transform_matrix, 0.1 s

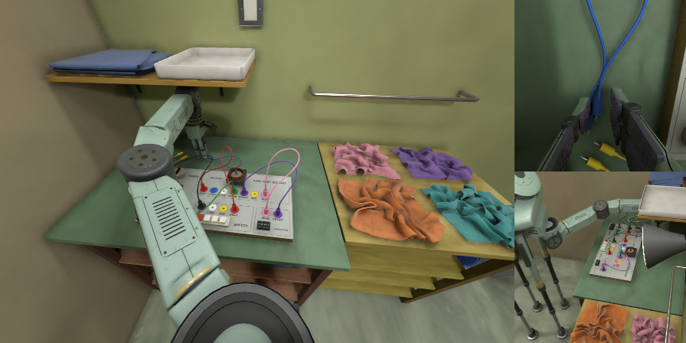R 902 113 42, 1 1 -100, -95 32 0, 26. Base. Camera 237 -15 513, 72 -13 -69, -18 -98 0
matrix: -0.316 -0.949 0.006 0.902 -0.949 0.316 0.011 0.113 -0.012 -0.002 -1.000 0.042; gripper: 0.026
base: 0.000 0.000 0.000

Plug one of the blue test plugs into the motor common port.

matrix: -0.391 -0.921 0.005 0.902 -0.921 0.391 0.002 0.113 -0.003 -0.004 -1.000 0.035; gripper: 0.020
